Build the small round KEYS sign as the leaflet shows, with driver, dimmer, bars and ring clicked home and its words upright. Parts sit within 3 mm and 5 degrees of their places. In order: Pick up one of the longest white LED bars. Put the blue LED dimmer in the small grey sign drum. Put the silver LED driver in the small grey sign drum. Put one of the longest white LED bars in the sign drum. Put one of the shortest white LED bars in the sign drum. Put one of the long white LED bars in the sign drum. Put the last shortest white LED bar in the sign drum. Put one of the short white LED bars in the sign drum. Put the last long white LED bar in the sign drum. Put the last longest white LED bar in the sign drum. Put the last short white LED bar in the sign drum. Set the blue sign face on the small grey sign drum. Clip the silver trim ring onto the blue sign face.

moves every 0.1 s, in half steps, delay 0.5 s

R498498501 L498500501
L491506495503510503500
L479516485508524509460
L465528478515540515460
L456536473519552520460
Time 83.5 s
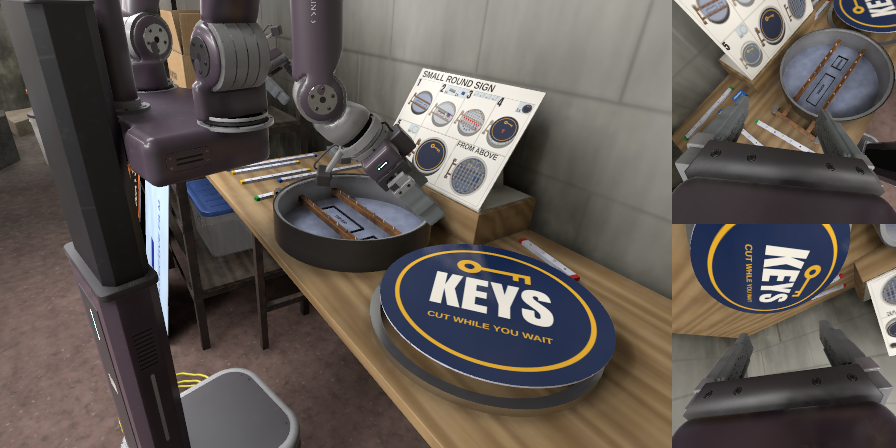C527 R538565401573568510493493599094e487458404 L473556553571567478451525416094e415455540

L453540472522556521468
L452540475523558523500
L456542478523558523500
L462546481524560520500
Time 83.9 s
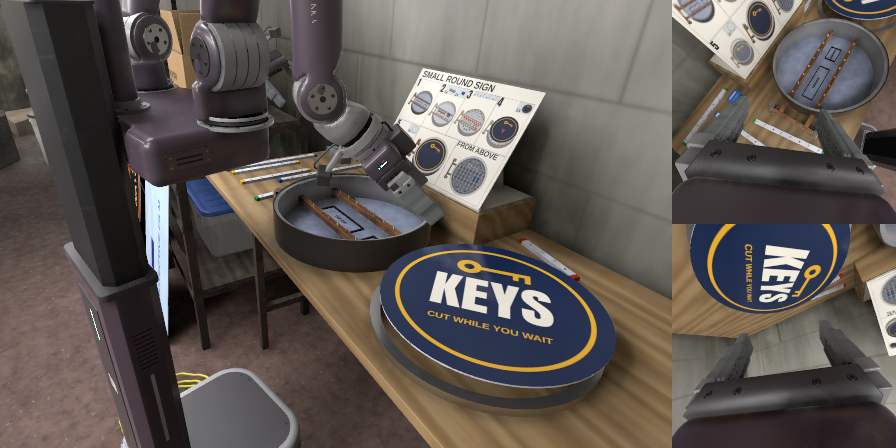C527 R538565401573568510493493599094e487458404 L471558551565571473441526424079e415456540

L472546486528558514500
L480546493530558509500
L486546497530558505500
L492546501531558502500
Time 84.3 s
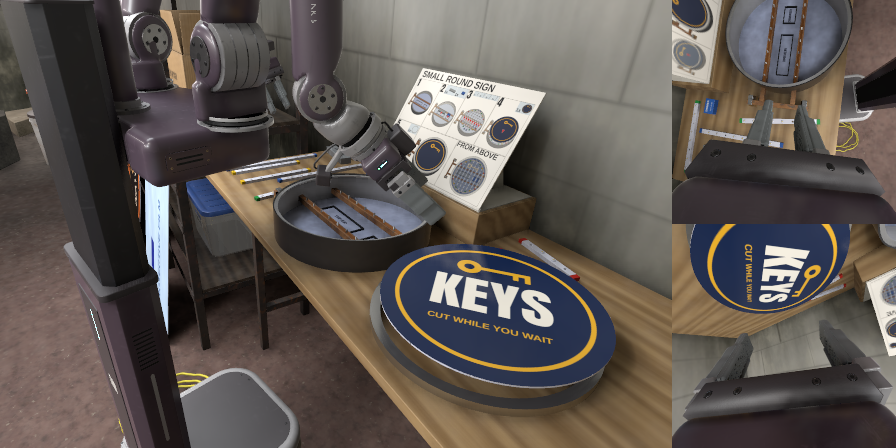C527 R538565401573568510493493599094e487458404 L461566546540584464412524459032e418456541

L498548505533558501500
L503548507531558502500
L512552512532558497500
L522558517528556490500
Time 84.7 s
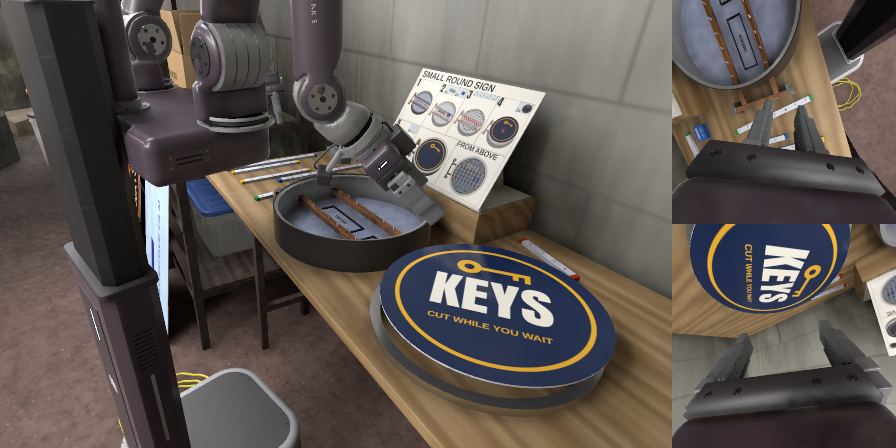C527 R538565401573568510493493599094e487458404 L456576543517594469402519504032e425459540

L533564521525556483500
L541566526524558481500
L545564529526558478500
L547562528526556478500
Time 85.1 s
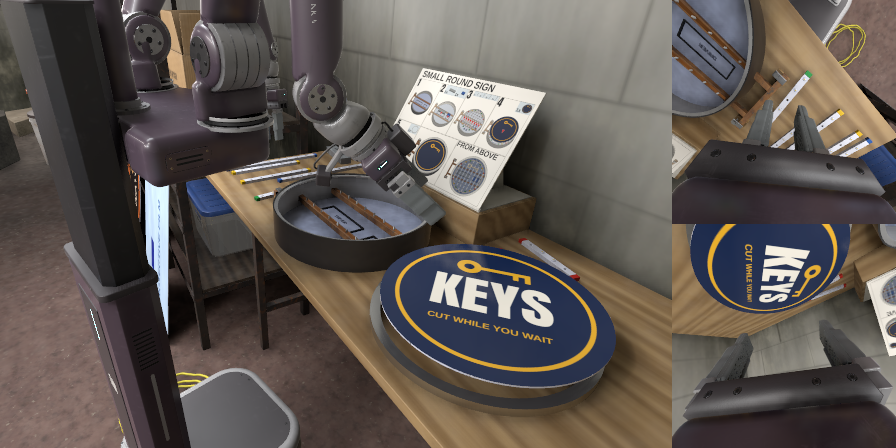C527 R538565401573568510493493599094e487458404 L456587545507599486414513549032e433464538

L541554524522550480500
L534542518517540484500
L521524513511526489500
L509508505
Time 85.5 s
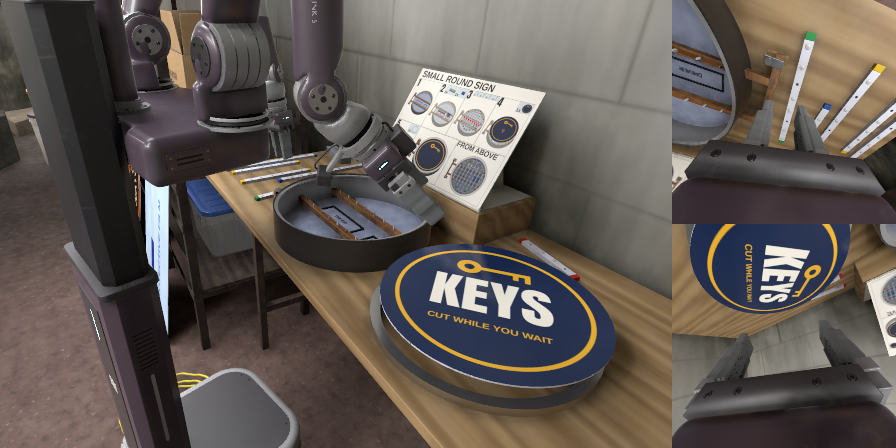C527 R538565401573568510493493599094e487458404 L464601549515599500444509582032e436477536

L501500502501502497500
hold
hold
B503503504
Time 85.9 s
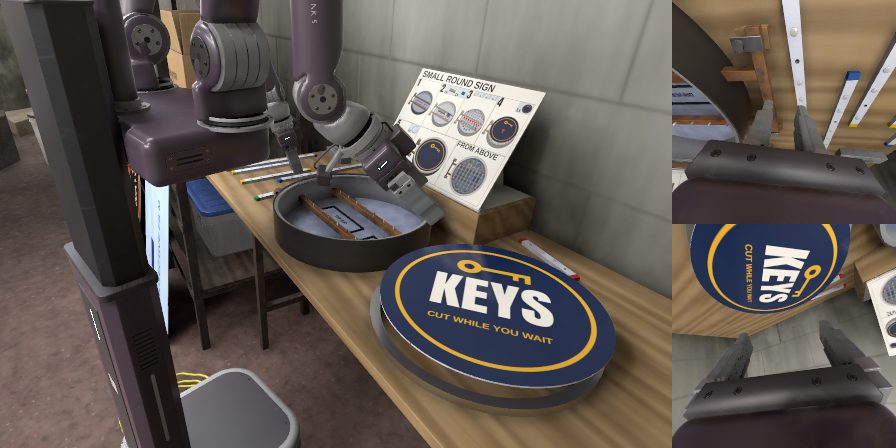C527 R538565401573568510493493599094e487458404 L472613554529596506477500597032e429497531

B510512515
B520523529
B528534541
B534541550
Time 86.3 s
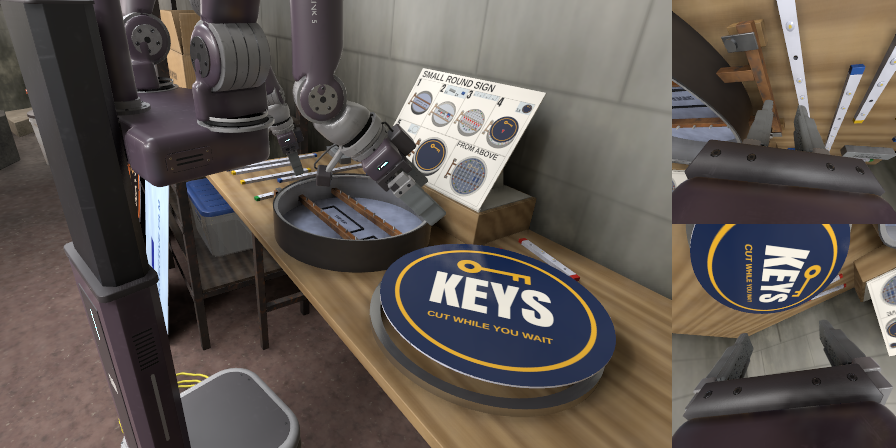C527 R538565401573568510493493599094e487458404 L473613554530595507478500597032e428498530

B538546556
B538547557
L500496496 B536544553
L499496494502500499500 B530537545
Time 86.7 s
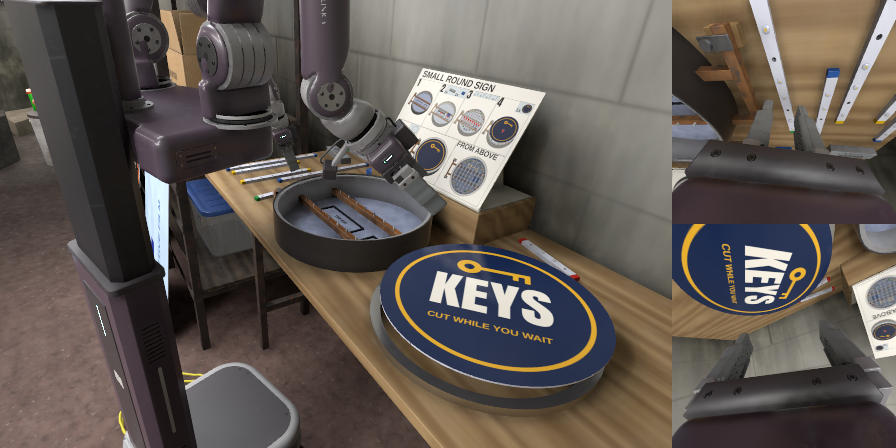C527 R541565415572568515487492599094e489458413 L467612564529595509472499596032e424498537

B523527535
L499496494 B514516521
hold
hold
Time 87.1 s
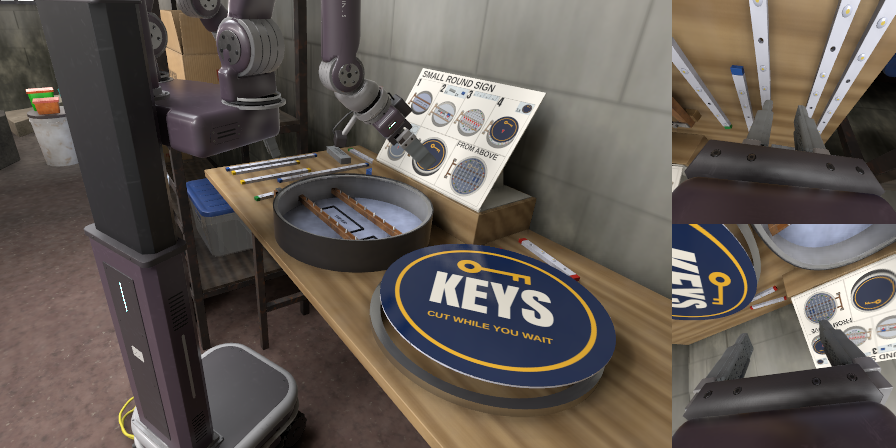C527 R543565463569568525472493596094e493458450 L446613598528595513457501590032e410498561

hold
hold
hold
hold
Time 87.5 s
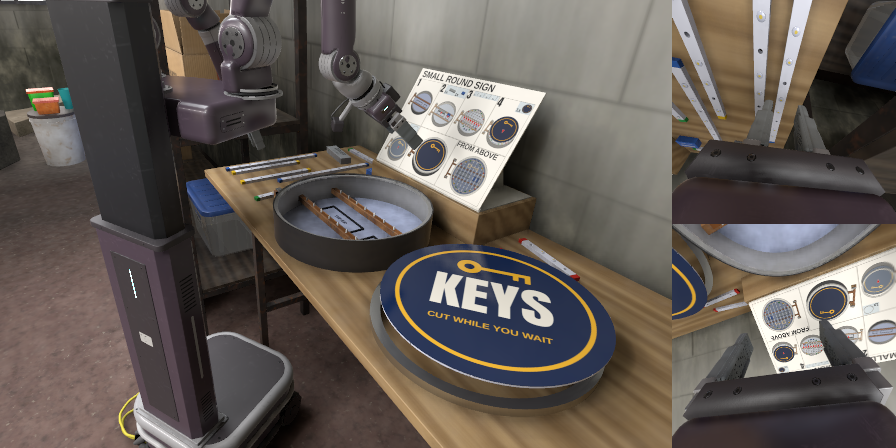C527 R541564488566568531463493593094e492458474 L433613614527595515449500586032e397498575

hold
hold
hold
R483492531496496506500 L520520511
